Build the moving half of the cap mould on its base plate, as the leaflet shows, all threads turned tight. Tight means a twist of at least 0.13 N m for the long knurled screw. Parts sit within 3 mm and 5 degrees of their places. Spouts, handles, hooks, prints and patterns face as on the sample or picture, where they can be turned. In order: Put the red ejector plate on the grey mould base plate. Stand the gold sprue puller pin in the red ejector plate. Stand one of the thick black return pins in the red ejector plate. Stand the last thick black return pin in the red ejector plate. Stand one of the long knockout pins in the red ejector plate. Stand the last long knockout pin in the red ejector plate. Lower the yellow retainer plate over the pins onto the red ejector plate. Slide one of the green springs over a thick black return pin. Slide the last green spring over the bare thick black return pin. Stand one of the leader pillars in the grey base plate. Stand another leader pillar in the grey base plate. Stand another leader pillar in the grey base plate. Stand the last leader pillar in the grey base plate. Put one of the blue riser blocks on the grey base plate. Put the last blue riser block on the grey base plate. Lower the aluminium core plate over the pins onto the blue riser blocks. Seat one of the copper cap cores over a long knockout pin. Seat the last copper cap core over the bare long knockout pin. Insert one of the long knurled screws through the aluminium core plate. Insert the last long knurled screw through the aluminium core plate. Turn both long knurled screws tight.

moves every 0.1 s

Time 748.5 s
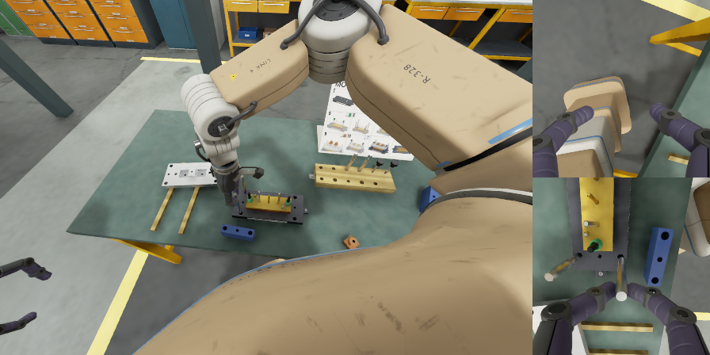C555 R475617313500600500488500401008t500488645i500512646e523521321 L375613252500600500477500597059t500538645i500463646e360526204 E476556

hold
hold
R502498500
hold
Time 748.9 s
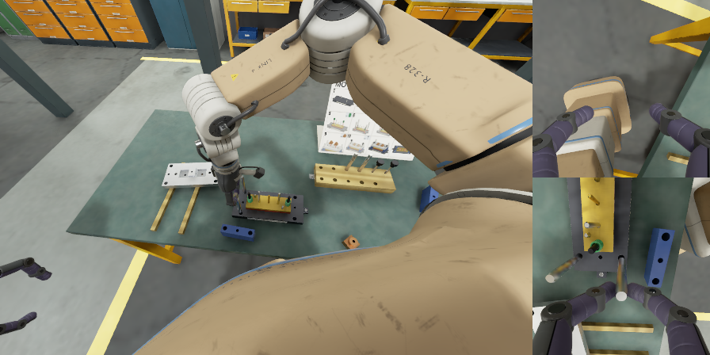C555 R476617313500600500488500401008t500488645i500512646e523521321 L375613252500600500477500597059t500538645i500463646e360526204 E476556

hold
R501502499
R501505499
R502506500
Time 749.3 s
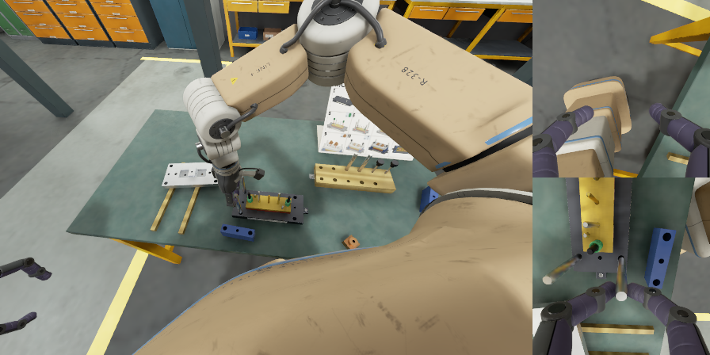C555 R476619313500600500488500401008t500488645i500512646e523522321 L375613252500600500477500597059t500538645i500463646e360526204 E476556

R502506500
R502505500
R501504500
R501504499
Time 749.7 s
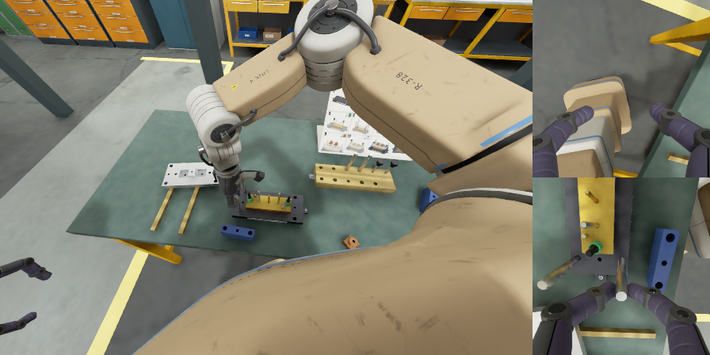C555 R476622313500600500488500401008t500488645i500512646e522524321 L375613252500600500477500597059t500538645i500463646e360526204 E476556

R501503499
R502501499
R502500499
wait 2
R502503499t500519490i500472485
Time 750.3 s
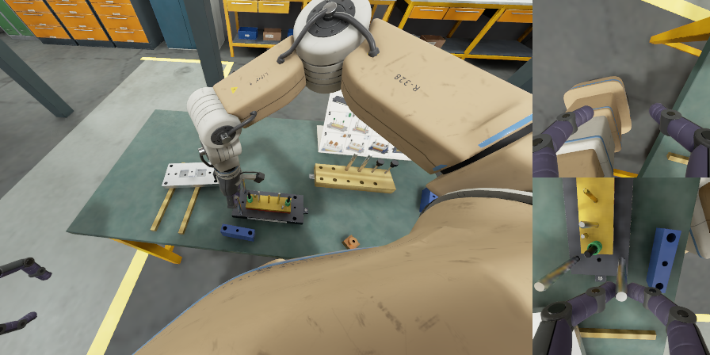C555 R476623313500600500488500401007t500488645i500512646e522525321 L375613252500600500477500597059t500538645i500463646e360526205 E476556

R502506499t500529482i500459471
R502507499t500530481i500457469
R502508499
R502509500
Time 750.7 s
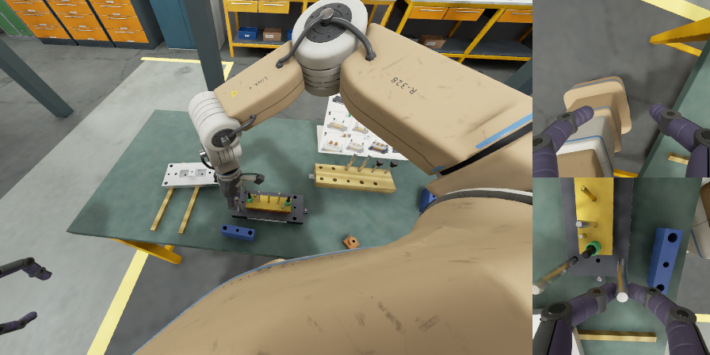C555 R475625313500600500488500401005t500490644i500512645e522527322 L375613252500600500477500597059t500538645i500463646e360526205 E476556

R502509500
R503507500
hold
hold
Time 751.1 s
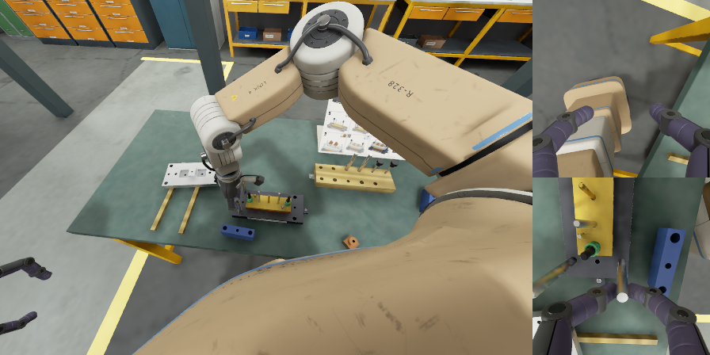C555 R475626314500600500488500401005t500490644i500512645e521528322 L375613252500600500477500597059t500538645i500463646e360526205 E476556

R503501500
R503499500
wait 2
Rt500522488i500465479
Rt500508497i500487495
Rt500499500i500501500
R502499500t500497500i500503500
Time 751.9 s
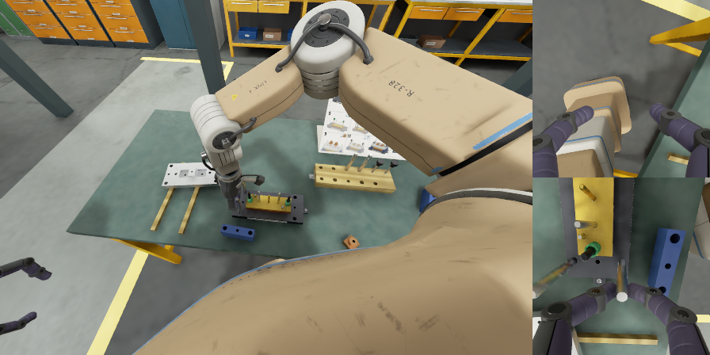C555 R476626314500600500488500401008t500488645i500513646e522528321 L375613252500600500477500597059t500538645i500463646e360526205 E476556

Rt500496500i500504500
hold
Ri500502500
Ri500502500
Rt500497501i500502501
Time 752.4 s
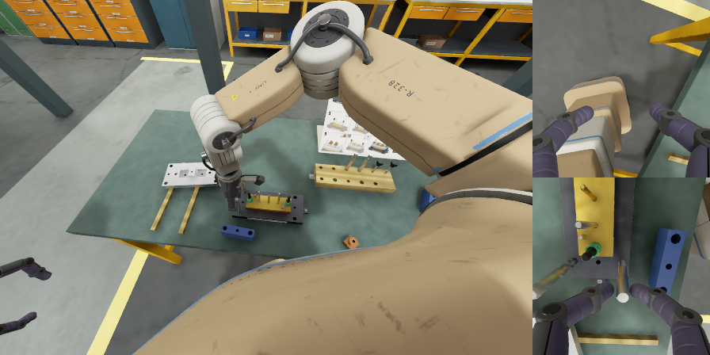C555 R476626314500600500488500401016t500484645i500517646e522528321 L375613252500600500477500597059t500538645i500463646e360526204 E476556

Rt500496501i500503501
hold
hold
R501498499t500498500
R501491499
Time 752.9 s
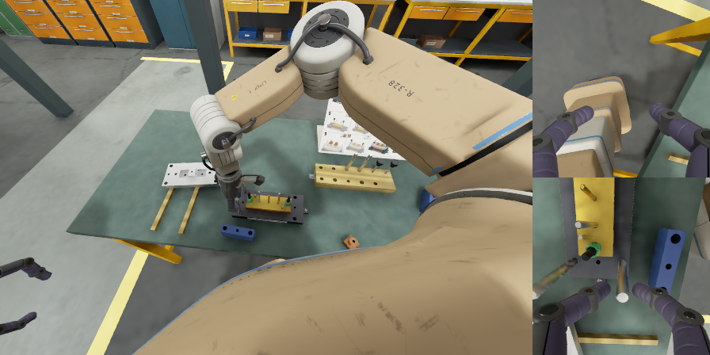C555 R476626314500600500488500401022t500480646i500519646e522528321 L375613252500600500477500597059t500538645i500463646e360526204 E476556

R502483499
R502478499
R502477499
R501475500
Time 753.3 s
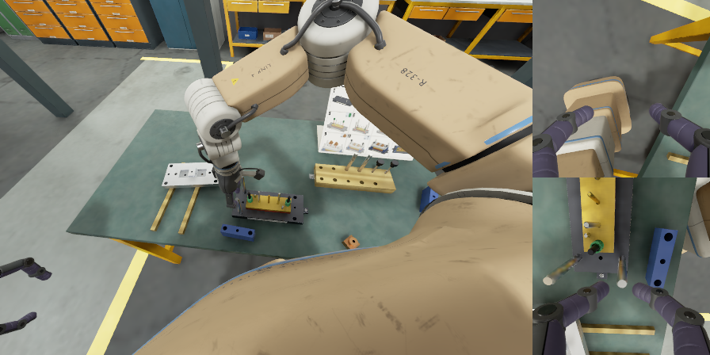C555 R476618314500600500488500401024t500479645i500519646e523522322 L375613252500600500477500597059t500538645i500463646e360526204 E476556

R501475499
R502479499
R502485499
hold
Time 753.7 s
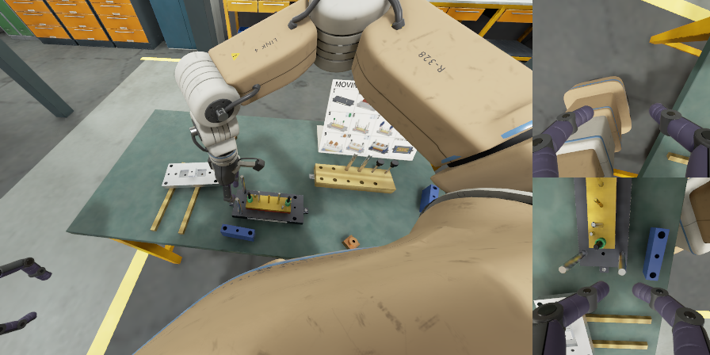C555 R476609313500600500488500401024t500479645i500519646e525516321 L375613252500600500477500597059t500538645i500463646e360526205 E476556

R501497499
hold
hold
R502499500 B500499498
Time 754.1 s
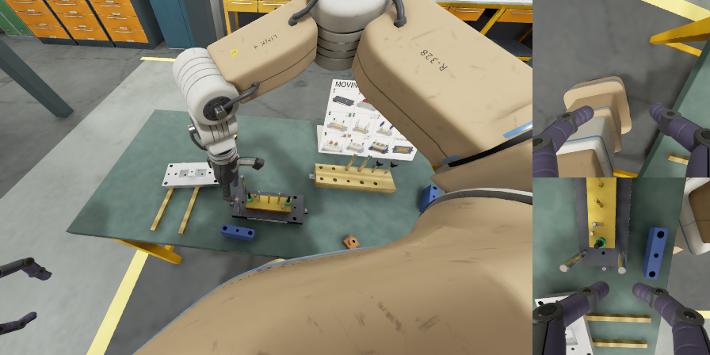C555 R476609313500600500488500401024t500479645i500519646e525516321 L375613252500600500477500597059t500538645i500463646e360526205 E476556

B496492488
B490480472
B484470457
B481465449
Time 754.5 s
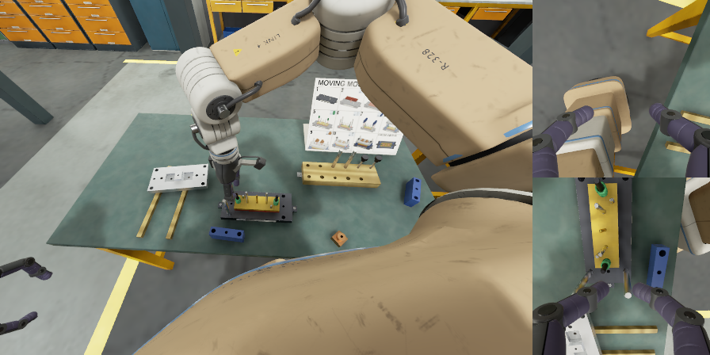C555 R477609314500600500488500401024t500479645i500519646e528516322 L376613252501600500477500597059t500538645i500463646e363526205 E476556

B483467452
B487475463
B493487481
hold
